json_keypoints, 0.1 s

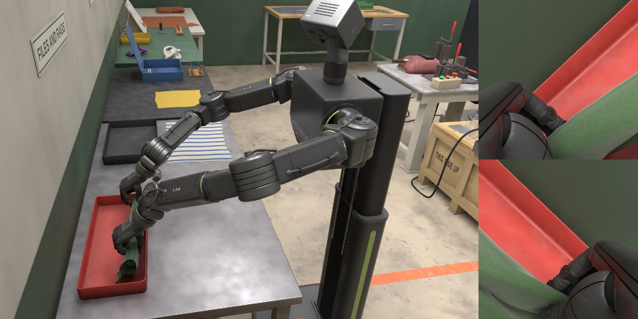R 657 -80 50, -1 0 -100, 100 -1 -1, 2, tips 12 28 106, 21 41 105, 7 43 106, -9 36 47, -18 35 42. L 659 161 63, -1 0 -100, -100 1 1, 20, tips 13 -10 106, 22 -42 106, 7 -42 107, -8 -35 51, -18 -34 46. Base. Camera 541 1030 822, -18 -85 -49, -98 19 3
{"right": {"points": [659.1, -80.4, 169.9, 646.5, -80.4, 50.1, 668.4, -80.5, 49.8], "thumb": [12.3, 27.6, 105.7], "index": [21.4, 40.8, 105.0], "middle": [7.5, 43.5, 105.7], "ring": [-8.8, 35.9, 46.8], "little": [-18.3, 35.1, 42.3]}, "left": {"points": [660.2, 160.8, 182.8, 639.6, 161.0, 62.9, 679.3, 160.8, 62.6], "thumb": [13.4, -10.0, 105.6], "index": [22.1, -42.4, 105.7], "middle": [7.1, -42.4, 106.9], "ring": [-8.1, -34.6, 50.7], "little": [-18.0, -33.7, 46.1]}, "base": [0.0, 0.0, 0.000]}

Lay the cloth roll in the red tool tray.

{"right": {"points": [682.5, -81.6, 147.0, 672.1, -81.7, 27.0, 692.1, -81.9, 26.9], "thumb": [14.8, 51.4, 96.6], "index": [16.9, 31.1, 100.5], "middle": [4.9, 34.0, 101.2], "ring": [-9.0, 36.1, 46.6], "little": [-18.0, 35.1, 42.3]}, "left": {"points": [683.0, 159.6, 160.8, 670.7, 159.6, 40.8, 695.6, 159.5, 40.8], "thumb": [13.5, -31.1, 102.5], "index": [18.0, -34.3, 102.6], "middle": [5.0, -34.4, 102.9], "ring": [-8.1, -34.5, 50.7], "little": [-17.8, -33.8, 46.1]}, "base": [-0.1, -0.1, 0.000]}
